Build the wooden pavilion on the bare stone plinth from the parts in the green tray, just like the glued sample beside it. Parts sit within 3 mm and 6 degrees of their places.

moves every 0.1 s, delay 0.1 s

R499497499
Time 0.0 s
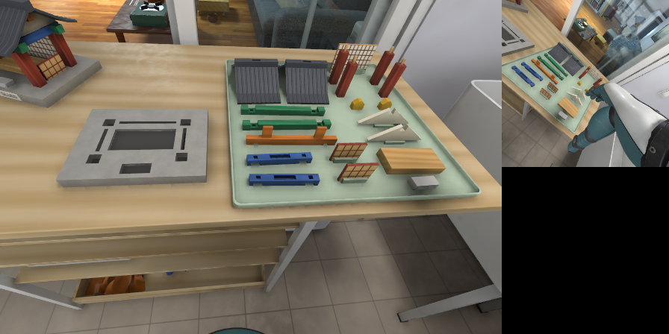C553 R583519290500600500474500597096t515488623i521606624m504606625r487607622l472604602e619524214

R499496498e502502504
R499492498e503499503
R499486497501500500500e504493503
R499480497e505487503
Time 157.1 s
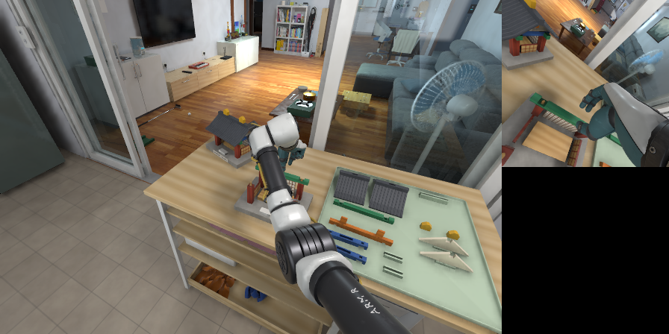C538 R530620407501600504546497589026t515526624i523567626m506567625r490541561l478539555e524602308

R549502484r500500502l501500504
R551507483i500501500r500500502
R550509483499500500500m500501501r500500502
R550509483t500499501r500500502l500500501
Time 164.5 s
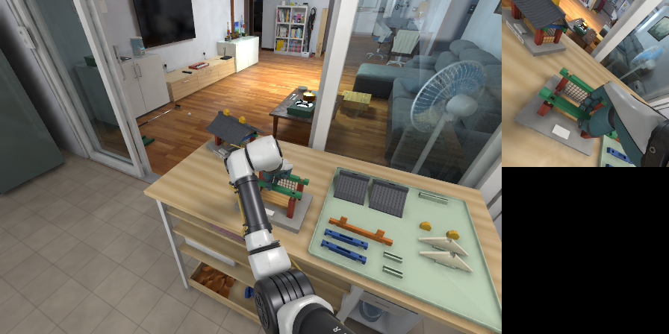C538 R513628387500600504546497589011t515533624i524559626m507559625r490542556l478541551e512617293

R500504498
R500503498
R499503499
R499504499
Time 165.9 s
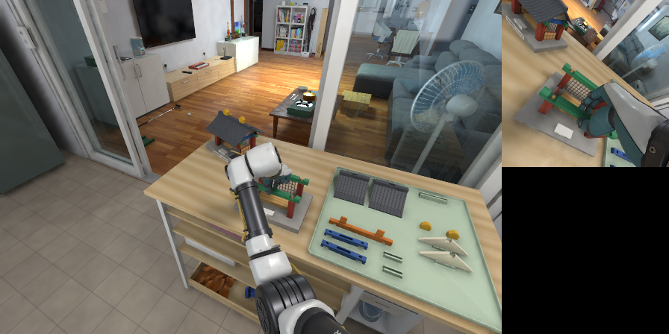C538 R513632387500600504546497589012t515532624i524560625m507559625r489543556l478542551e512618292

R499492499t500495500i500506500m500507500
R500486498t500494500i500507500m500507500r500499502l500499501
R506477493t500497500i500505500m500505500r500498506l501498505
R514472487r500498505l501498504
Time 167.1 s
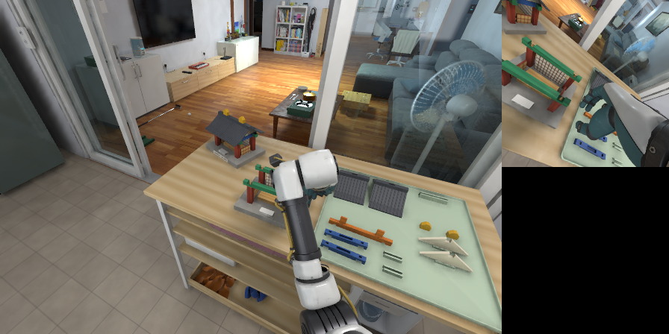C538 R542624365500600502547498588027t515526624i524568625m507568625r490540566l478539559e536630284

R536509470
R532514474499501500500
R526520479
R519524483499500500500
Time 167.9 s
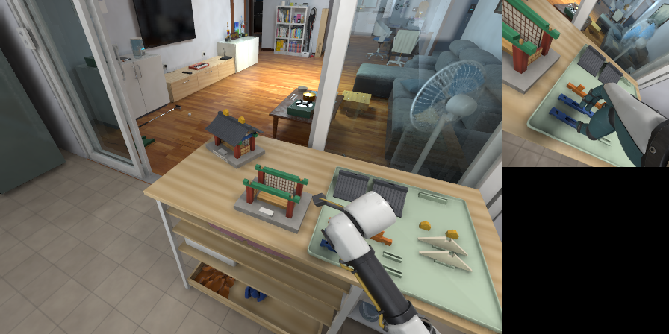C538 R564640347500600500548500588028t515525624i524569625m507569625r490540566l479539560e578629259

R501520499
R499515499
R499507500
hold
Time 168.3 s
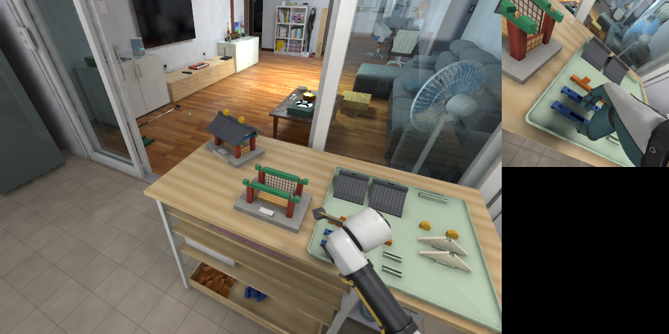C538 R565650347500600500548500588029t515525624i524569625m507569625r490540566l479539560e577631253

hold
hold
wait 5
R498499501
hold
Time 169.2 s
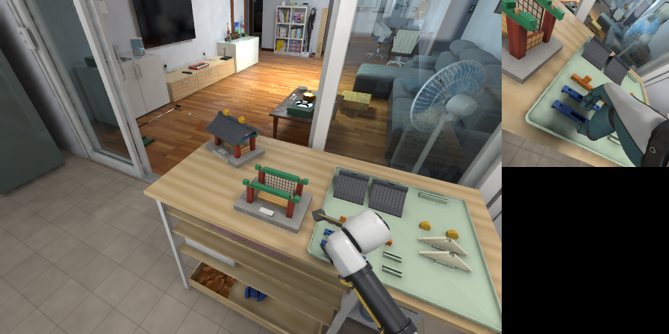C538 R565650347500600500548500588029t515525624i524569625m507569625r490540566l479539560e577631253

hold
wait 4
R499504499t500503500i500499500m500498500
R499509499t500507499i499497500m500496499r500500498l500500498
R499512499t500502500i500499500m500499500r500500499l500500499
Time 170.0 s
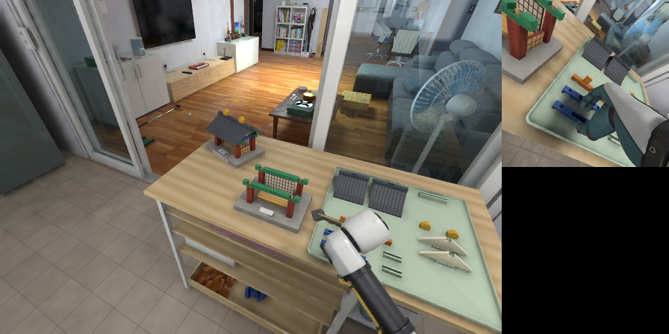C538 R565652347500600500548500588027t515526624i524568625m507568625r490540566l479539560e576632252

R499510500t500506499i499497500m500497499r500500498l500500499
R499507500t500502500i500496500m500496500r500500501l500500501
hold
Rt500502501i500495500m500496501
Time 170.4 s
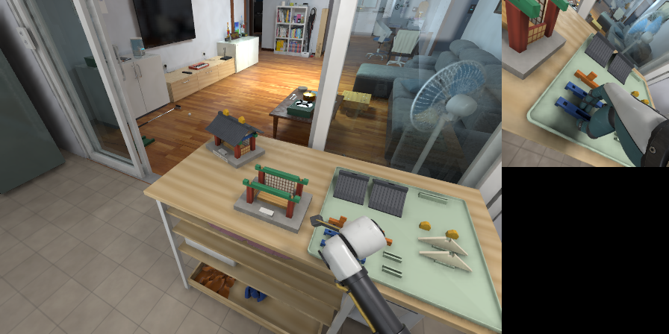C538 R565656347500600500548500588019t515531624i523565625m507565625r490540565l479539559e574633251

Ri500495500m500496500
Rt500503500i500495500m500495500
Rt499500500i500497500m500495500
Rt500505498i500499499m500499499
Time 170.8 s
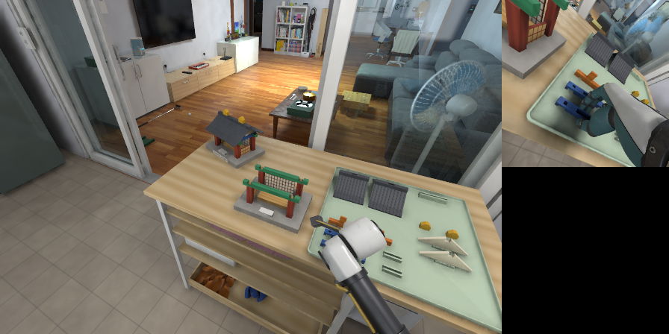C538 R565656347500600500548500588013t515531625i524560626m507560626r490540566l478539559e574633251

Rt501511497i499497499m499497498r500500498l501500498
Rt502517495i499495498m499496497r500500497
R499495500i499494498m499494497l501500497
R499489500t501514496i499492497m500493497r500500497
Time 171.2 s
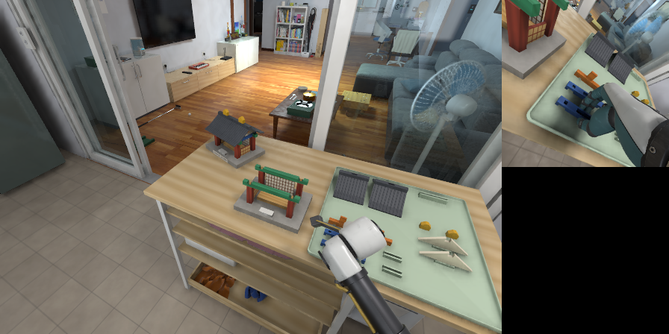C538 R565656347500600500548500588011t516534624i523560626m506560625r490540564l479539558e575633251

R499479500r500500497l501500497
R498472499
R499468499i499493498r500500497l500500498
R499469499l500500498
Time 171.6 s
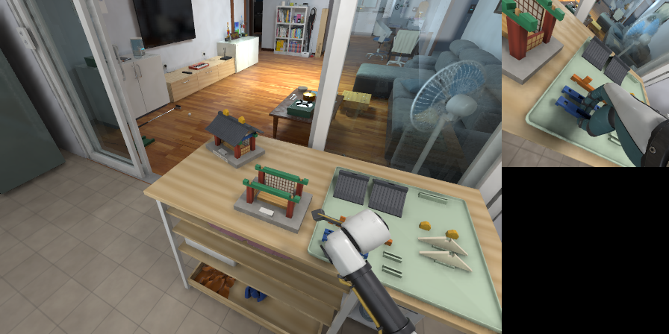C538 R565649347500600501548499588011t515533624i524560625m507560625r490540561l479539555e577631254

R499477500
R499485500r500501497l500501498
R498492500
hold
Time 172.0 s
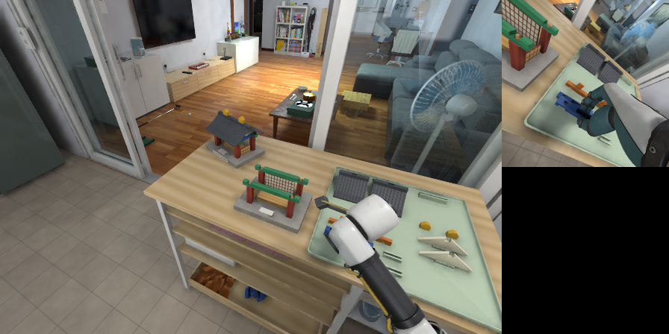C538 R565639347500600500548500588011t515533624i524560625m507560625r490540558l479540553e581628259

hold
Rr500501499l500501499
hold
B507500495
B517500486
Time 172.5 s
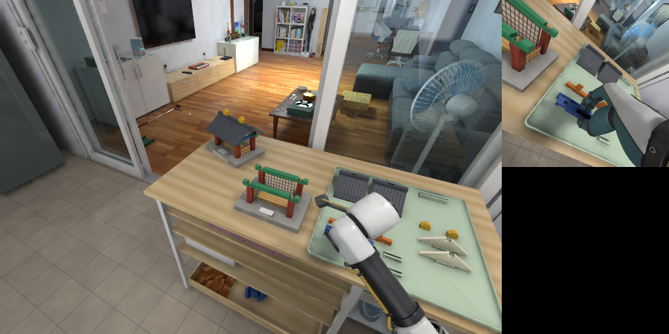C538 R565639347500600500548500588011t515533624i524560625m507560625r490541557l478541551e581628259

Rr500502499l500501500 B529499477
B536498471
B540498468
B540498468
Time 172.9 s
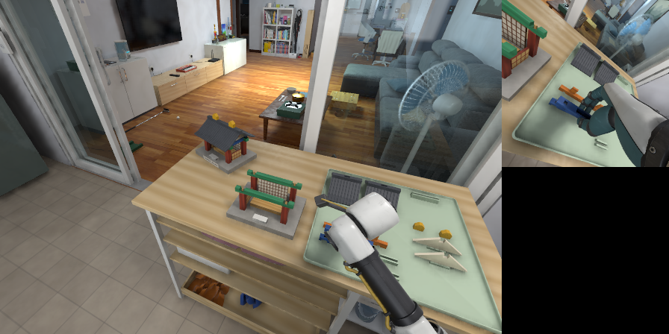C538 R565639348500600500548500588011t515533624i524560625m507560625r490543556l478542551e580628261

B535499472
B525499479
B512500489
hold
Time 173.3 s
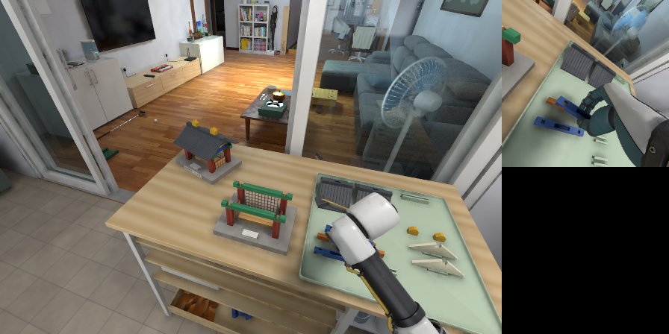C539 R565639346500600500548500588011t515534624i524560625m507560625r490543556l478542551e582627256

hold
hold
hold
hold
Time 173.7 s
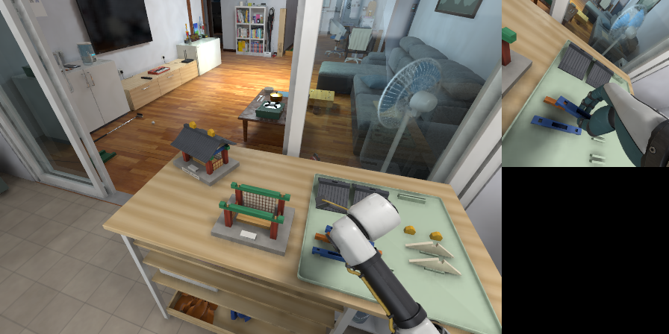C538 R565639347500600501548500588011t515533624i524560625m507560625r490543556l478542551e580628260

hold
hold
hold
R499497499
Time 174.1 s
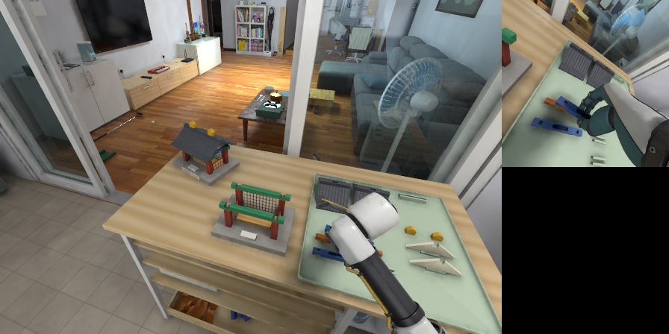C538 R565639347500600500548500588011t515533624i524560625m507560625r490543556l478542551e581628259

R499492499
R498484500
R494473504500497500500
R488465508499493501500
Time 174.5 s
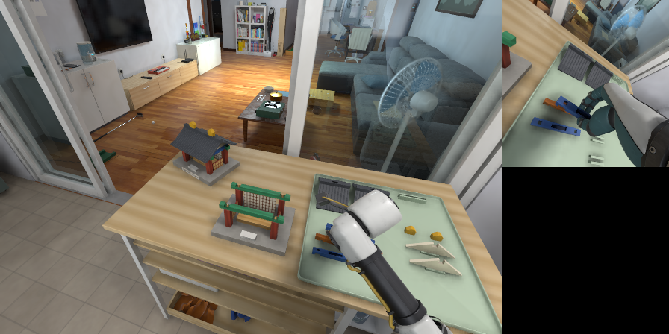C538 R565635347500600500547500588011t515533624i524560625m507560625r490543556l478542551e581626262

R480471514497487501500
R474482520497483501500
R470491522497481501500
R470494521497481501500
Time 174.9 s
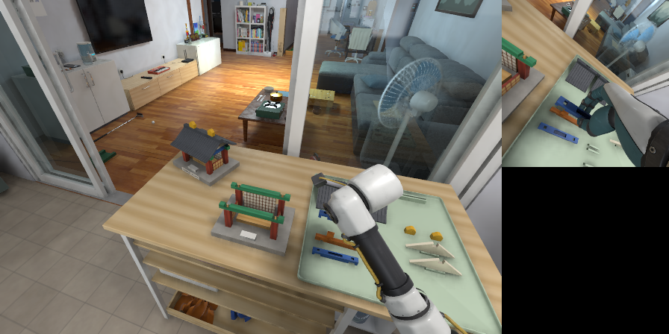C538 R556625354499600497529504596011t515534624i524560625m507560625r490543556l478542551e570627276

R470496519497481500500
R470496519497481500500
R470497518497481500500
R469497516497481500500
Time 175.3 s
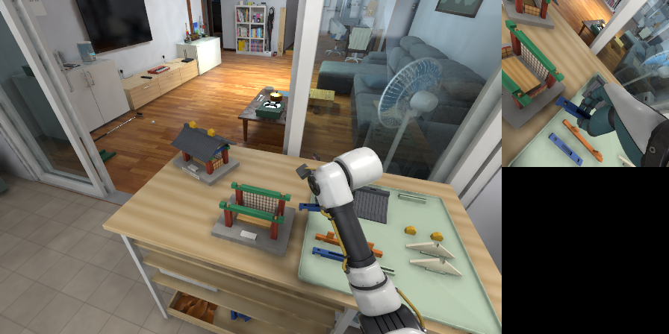C538 R546624361500600492504508600011t515534624i524560625m507560625r490543556l478542551e558627283

R468496515497481500500
R468496514497481499500
R468496513497481499500
R468496512497482499500
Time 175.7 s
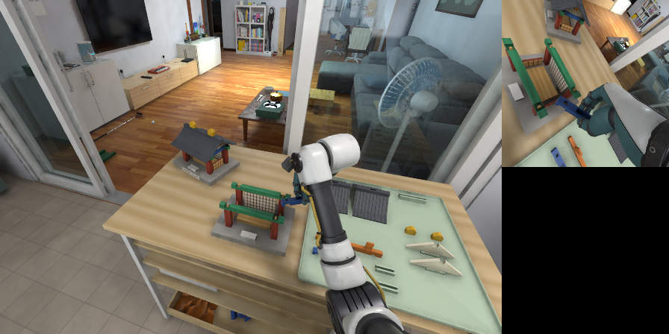C538 R531623369504599486473514595011t515534624i524560625m507560625r490543556l478542551e540621294

R468496512498482499500
R467496511498481499500
R467496510498481498500
R466496509497481498500
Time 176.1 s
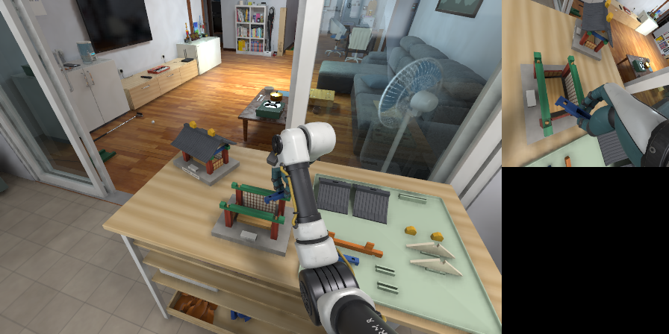C538 R518622374510598484448519583011t515534624i524560625m507560625r490543556l478542551e529615300

R466496508498481498500
R465496507498481498500
R465496506498482498500
R465496505498481497500
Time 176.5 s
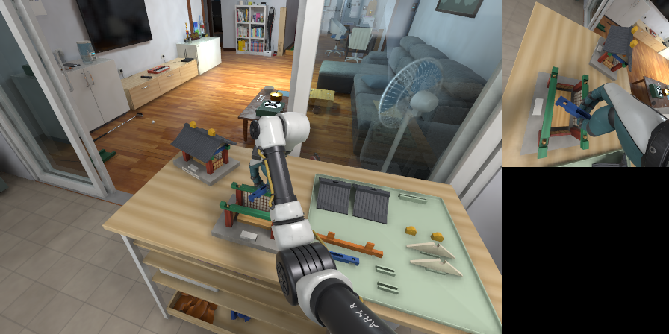C538 R505621378517597484430523567011t515534624i524560625m507560625r490543556l478542551e520608304

R464496504499481497500
R464497504499481497500
R466502503499482498500
R470507502499484498500
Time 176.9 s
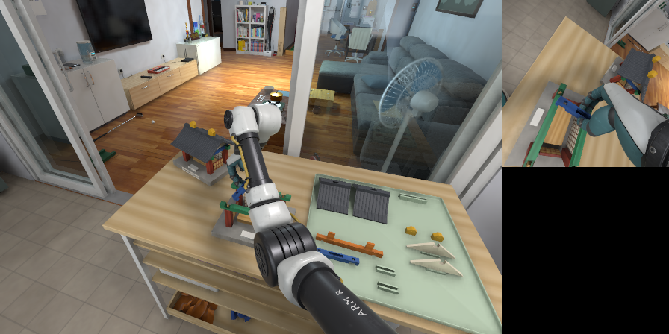C538 R491620380526596487415529544011t515534624i524560625m507560625r490543556l478542551e510597307

R480511501500490499500
R492511500
R499508499
hold
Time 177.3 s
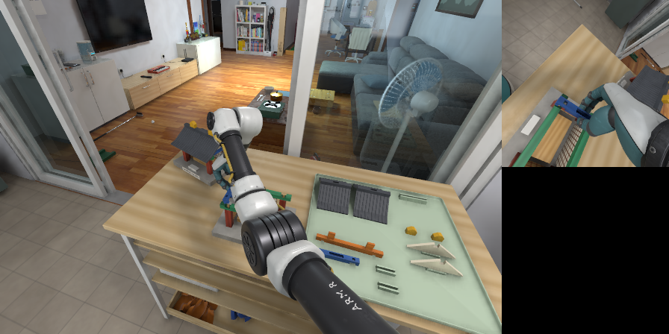C538 R483625382529595490410531530011t515534624i524560625m507560625r490543556l478542551e506592308

hold
R499498498
hold
hold
hold
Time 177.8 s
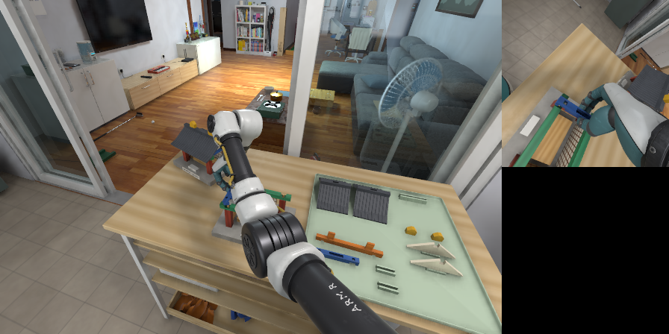C538 R482626382529595490410530531011t515534624i524560625m507560625r490543556l478542551e506593307

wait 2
R500498497
hold
R500498498
hold
Rt502514496i499492497m499494498
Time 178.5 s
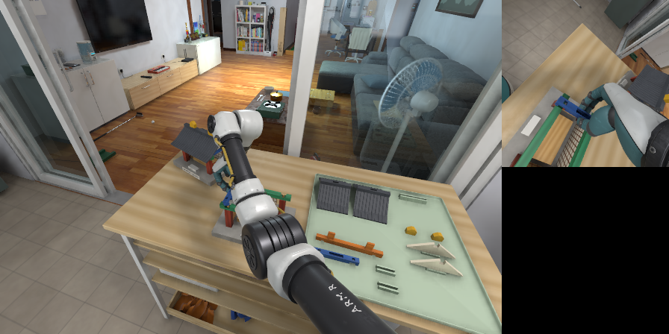C538 R483626381529595490410530531011t515534624i524560625m507560625r490543556l478542551e506593307

hold
hold
hold
hold
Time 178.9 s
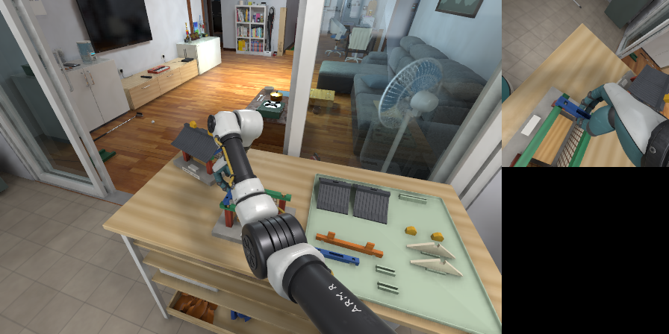C538 R483626381529595490410530531011t515533624i524559625m506560625r490543556l478542551e506593307

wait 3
R500499498500499499500
R500501499
R499502499
R499502499501500500500
R500503498
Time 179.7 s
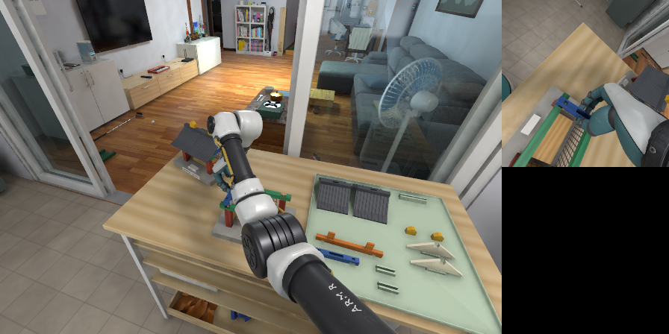C538 R483627381530595490410531530011t515533624i524559625m506560625r490543556l478542551e506593307

R500503498
R499502499
R497500500
R497499499501500502500
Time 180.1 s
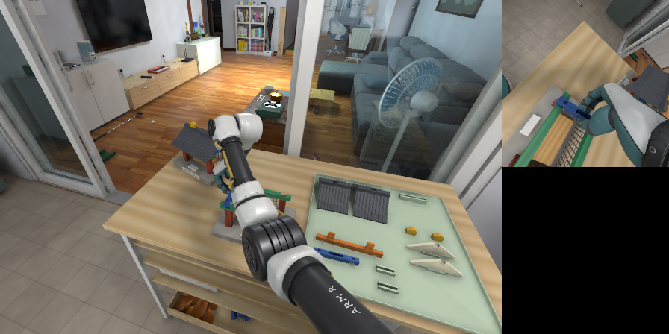C538 R483629381530595491410531530011t515533624i524559625m506560625r490543556l478542551e506594307

R498498498502500506500
R501499498504500511500
R503499498505500514500
R503500498505500514500
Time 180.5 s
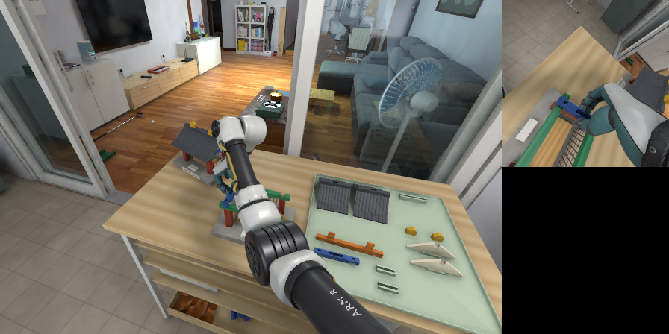C538 R482629382519598495407519531011t515533624i524559625m506560625r490543556l478542551e510601305

R503501498504500512500
R502501497502500509500
R502500497501500506500
R501499498501500504500
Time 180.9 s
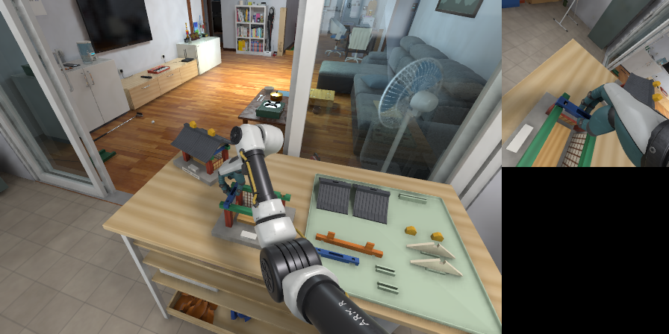C538 R483630381504600500405504531011t515533624i524559625m506560625r490543556l478542551e515606303

hold
hold
hold
hold
hold
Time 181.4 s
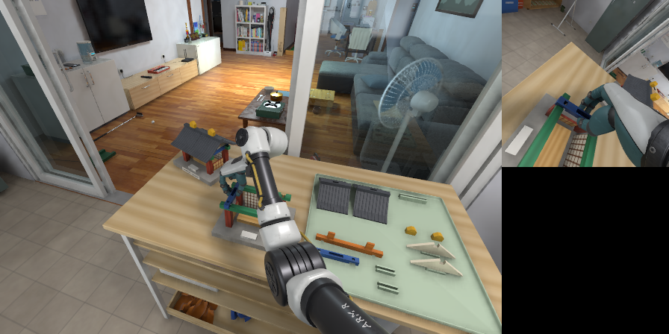C538 R483630381500600501405500531011t515533624i524559625m506560625r490543556l478542551e516608302

Rt501507498i499496499m500497499
R500497498t501500500i500499500m500499500
Rt500498500i500502500m500502500
R499497499t500496500i500504500m500504500
R499492499t500496500i500505500m500505500
R500487501m500504500
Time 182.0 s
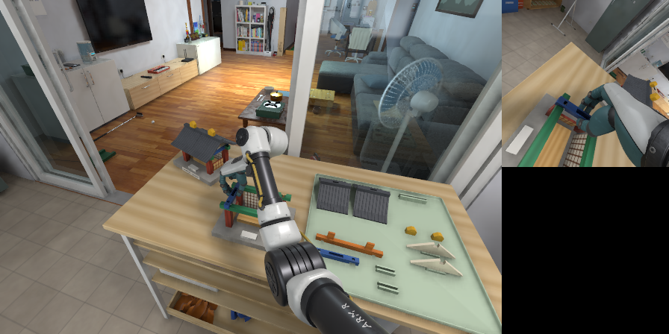C538 R483630381500600500405500532017t515530625i524562625m506562625r490543556l478542551e516607303

R507487510t500498500r500498504l501498503
R514491521l500499503
R518495529r500498507l500499504
R518498531l500499502
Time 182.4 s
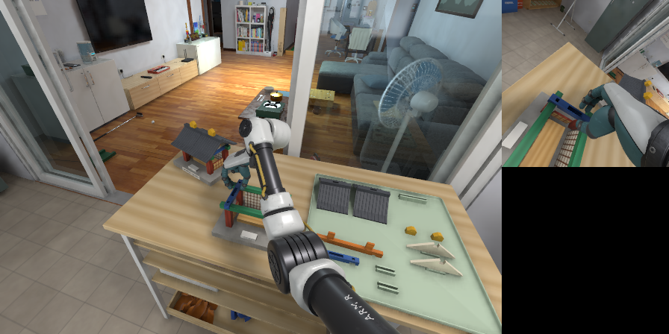C538 R486626386500600501405500531022t516528625i524565625m506565626r490542559l478541553e519602307

R517499528r500500502l501498504
R514500523r500500502l501499504
R508504512r500500502l501499504
R502508501500501500500l500500502
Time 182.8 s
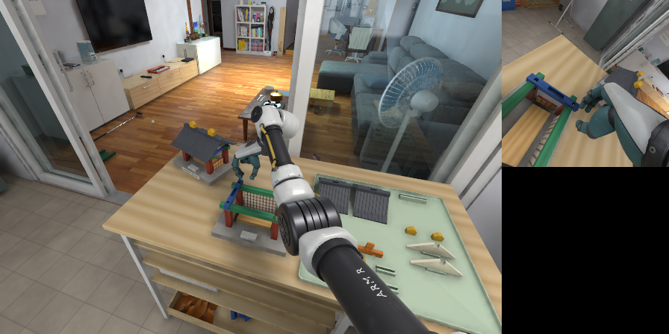C538 R494626398500600500405500531023t515528625i524565625m506566626r490541563l479539557e522586315

R499507494i500501500r500500502l500500501
R498502492
R497499492r500499501
R498498493
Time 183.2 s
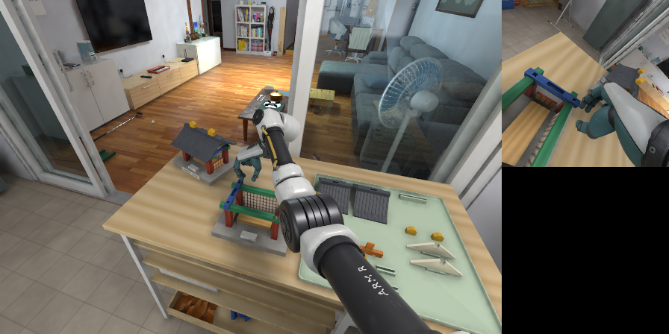C538 R494629398500600500405500532023t515528625i524566625m506566626r490541565l479539559e523588315

hold
hold
R499496500
R500493503
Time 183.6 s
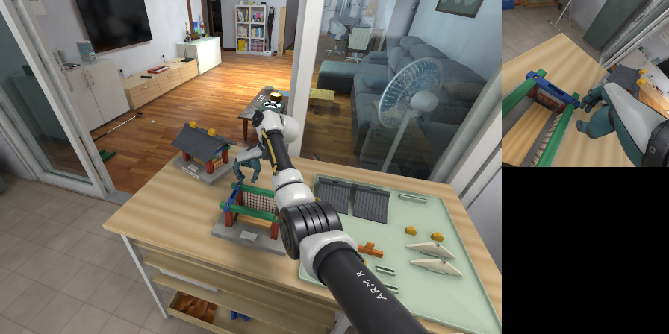C538 R494629397500600500405500532023t515528625i524566625m506566626r490540566l479539560e523590314

R501489503
R501485500
R500488498
hold
